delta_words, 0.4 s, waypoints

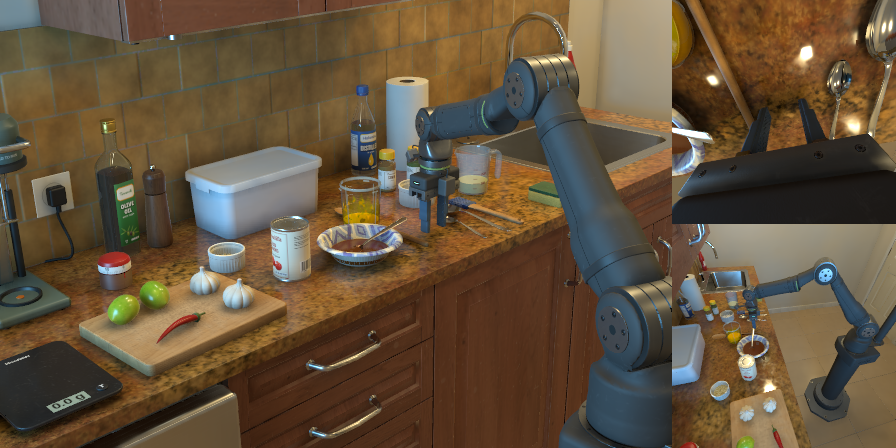R 192 698 1808, -1 100 1, 74 0 67, 41. Camera 725, -1 36 93, 100 3 0

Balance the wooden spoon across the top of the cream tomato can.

R left 42 up 22 away 11 tipaway 11 cw 2 tipleft 9 close 1
